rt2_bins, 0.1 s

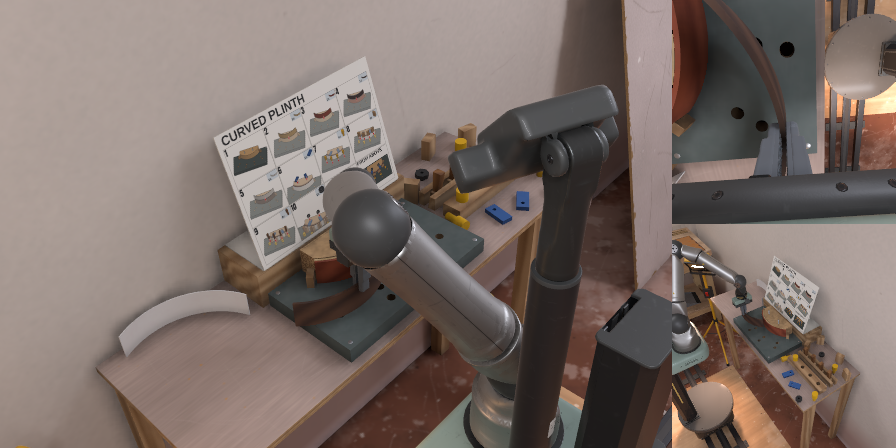R 414 -30 973, 0 1 -100, -100 0 0, 5. Base. Camera -334 694 1958, 58 -52 -63, -71 -70 -7

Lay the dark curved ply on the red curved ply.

0 132 108 125 128 128 128 255 128 128 128
